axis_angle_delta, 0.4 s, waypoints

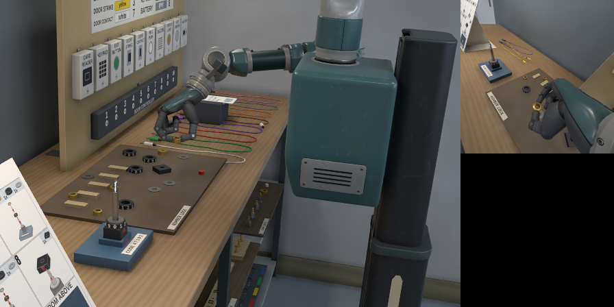R 405 -291 135, -16 37 -92, 88 47 3, 7, tips 18 30 106, 18 61 108, 7 44 67, -10 42 59, -21 40 54. Base. Camera 16 1088 605, 17 -93 -32, -98 -20 6

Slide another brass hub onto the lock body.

position: 0.9 9.8 1.4; rotation: 0.00 -0.01 1.00 25.8; gripper: 0.5; thumb: 0.0 0.1 -0.1; index: 0.1 -0.3 -0.2; middle: 0.0 0.0 0.0; ring: 0.0 0.0 0.0; little: 0.0 0.0 0.0
base: 0.0 0.0 0.0
